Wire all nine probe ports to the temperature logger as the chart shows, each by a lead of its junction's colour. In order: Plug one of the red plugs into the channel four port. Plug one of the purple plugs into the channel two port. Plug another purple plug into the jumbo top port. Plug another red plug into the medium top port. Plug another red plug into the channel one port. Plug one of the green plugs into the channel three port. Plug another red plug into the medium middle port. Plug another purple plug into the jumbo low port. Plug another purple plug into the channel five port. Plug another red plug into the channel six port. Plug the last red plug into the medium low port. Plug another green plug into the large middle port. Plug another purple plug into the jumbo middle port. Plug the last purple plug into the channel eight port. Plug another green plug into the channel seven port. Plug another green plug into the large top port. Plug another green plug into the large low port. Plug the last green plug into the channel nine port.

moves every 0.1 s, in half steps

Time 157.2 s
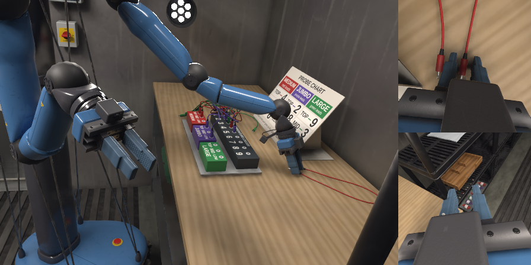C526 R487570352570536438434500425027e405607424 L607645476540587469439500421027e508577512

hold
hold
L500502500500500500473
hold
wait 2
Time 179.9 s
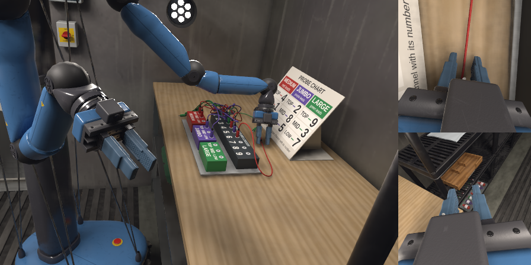C526 R487570352570536438434500425027e405607424 L584643522499592462400500503027e506580537

L496478498557504495500
L495478498560502496500
L497480499560502496500
L498484501558504497500
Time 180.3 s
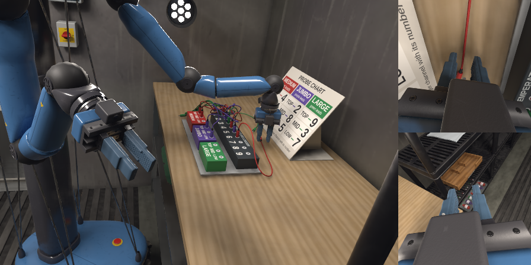C526 R487570351570536438434500425027e405607424 L583639522502600505400502506027e502584526

L498488501559504499500
L498488501561502498500
L497488499560502496500
L498490497560504496500
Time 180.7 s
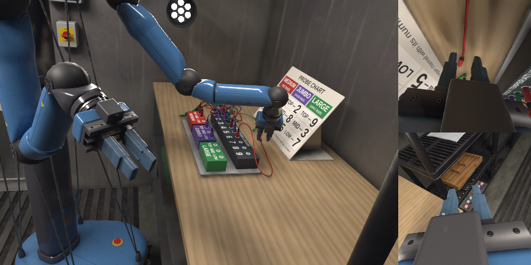C526 R487570352570536438434500425027e405607424 L583637522504590543400501508027e502583515

L498492497560504496500
L498494497555504496500
L499496498533502497500
hold
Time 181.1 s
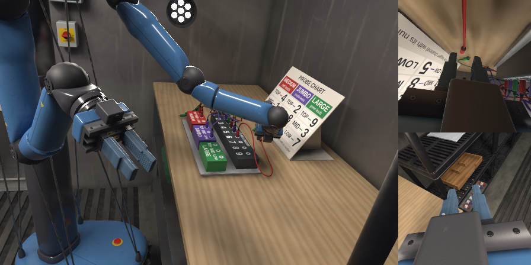C526 R487570351570537438434500425027e405607424 L583635521508568573401500511027e504578506

hold
L498500501500500500500
hold
L500500504500502500497
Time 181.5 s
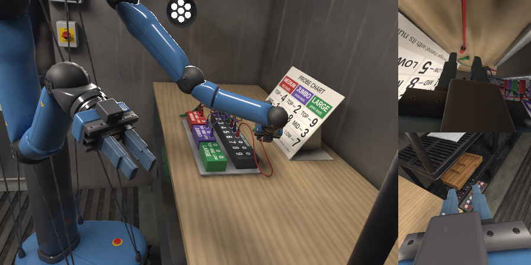C526 R487570352570536438434500425027e405607424 L582635522508568573401500511027e504578505

L505508529504504500500
L508516555507506501500
L507522561506506499500
L506524552504504500500
